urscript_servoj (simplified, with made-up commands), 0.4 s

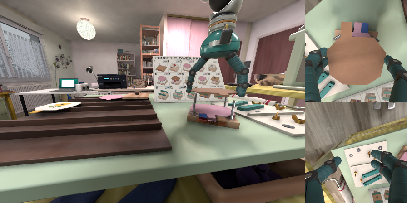R joints 133 112 -83 111 111 -104 -60, 404 -421 996, 0 0 -100, -1 100 0, 60, tips 0 -39 145, 12 38 146, -12 38 146. L joints 149 16 -109 64 -48 74 137, 500 -141 893, 0 0 -100, 34 94 0, 113, tips 0 66 146, 12 -64 147, -12 -64 147. Torso joints 352. Base. Camera 184 8 925, 97 9 -23, 9 -100 0
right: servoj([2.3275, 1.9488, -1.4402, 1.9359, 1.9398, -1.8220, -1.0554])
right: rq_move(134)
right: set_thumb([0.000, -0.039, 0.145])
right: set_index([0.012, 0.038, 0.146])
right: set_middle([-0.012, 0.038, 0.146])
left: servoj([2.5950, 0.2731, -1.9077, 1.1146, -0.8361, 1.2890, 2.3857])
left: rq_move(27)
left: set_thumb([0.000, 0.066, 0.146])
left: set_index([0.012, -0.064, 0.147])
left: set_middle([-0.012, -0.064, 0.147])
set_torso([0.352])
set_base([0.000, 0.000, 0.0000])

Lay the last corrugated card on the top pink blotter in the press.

right: rq_move(133)
left: servoj([2.5881, 0.2679, -1.9092, 1.1177, -0.8404, 1.2760, 2.3903])
left: rq_move(57)
left: set_thumb([0.000, 0.060, 0.147])
left: set_index([0.012, -0.061, 0.148])
left: set_middle([-0.012, -0.060, 0.148])
